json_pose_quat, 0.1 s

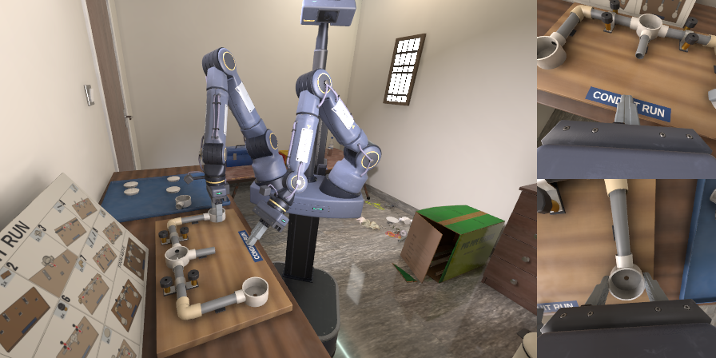R 324 -294 38, -1 0 -100, -80 -59 1, 59. L 443 -130 35, 51 -47 -72, -67 -74 1, 0. Base. Camera 1032 40 478, -91 -19 -36, -22 97 4
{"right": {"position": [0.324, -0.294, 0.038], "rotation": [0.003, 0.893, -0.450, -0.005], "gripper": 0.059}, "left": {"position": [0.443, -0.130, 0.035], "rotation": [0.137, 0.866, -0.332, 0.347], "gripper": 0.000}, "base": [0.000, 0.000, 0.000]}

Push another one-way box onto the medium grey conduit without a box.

{"right": {"position": [0.322, -0.288, 0.037], "rotation": [0.000, 0.893, -0.449, -0.002], "gripper": 0.049}, "left": {"position": [0.437, -0.122, 0.016], "rotation": [0.123, 0.877, -0.335, 0.321]}}
